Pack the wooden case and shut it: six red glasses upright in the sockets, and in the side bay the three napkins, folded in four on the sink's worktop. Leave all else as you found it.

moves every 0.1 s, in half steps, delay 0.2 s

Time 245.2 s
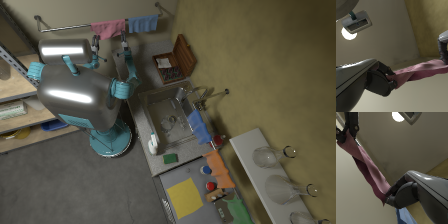C565 R450745519481449584506414449000t515538625i521552626m504552626e480773428 L405748504516449585494585552000t518451619i527446624m504449622e349790422

Li492512494
Rt501516495i499490496m500494497 Lm500506498
Rt503528488i498483492m501490494 Lt503487493i493512494
Rt504537481i496477488m501487492 Lt504487493i496515492
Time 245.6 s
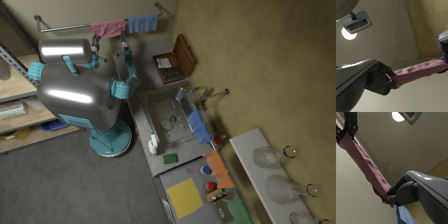C565 R451745519481449584506414449000t515538626i521550625m504549627e480773428 L405749504516449584494585553000t515446618i525449623m504448623e349790422

Li497517492
Rt504536482i497477488 Lt506487493
Lm502508497
Lt505486492m502508496
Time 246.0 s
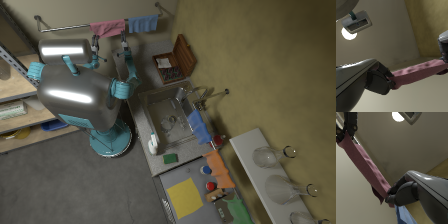C565 R450745519481449584506414449000t515540625i522548625m505547626e480773428 L405748504516449585494585552000t513446618i522447624m503448624e349790422

hold
Lm502509496
hold
hold
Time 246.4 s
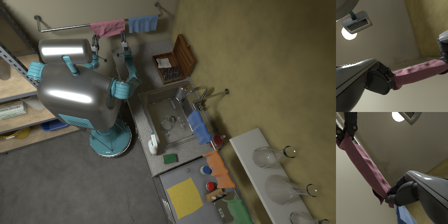C565 R450745519481449584506414449000t515540625i522548625m505547625e480773428 L405748504516449585494585552000t514445618i524448625m503447624e349790422

hold
Lt504486493i495518491
hold
R503498496 L503498494498500501500e492502498
R505494488497502499500 L506494485496500500500
R511488478493502499500e543520467 L509486475493500499500
R514482467490500499500 L515480464493502499500t504486492
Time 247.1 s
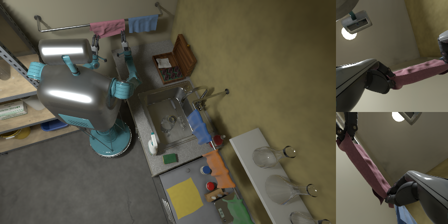C565 R451745519481449584506414449000t515540625i522548625m505547625e480773428 L405748503516449585494585552000t515445618i524447625m504447625e349790422

R515478462489500497500 L519474460490502499500
R516472459489502497500 L520470457486502499500
R518468458487502498500 L517464456484504500500m501511494
R517466456485502497500 L517462456485504497500
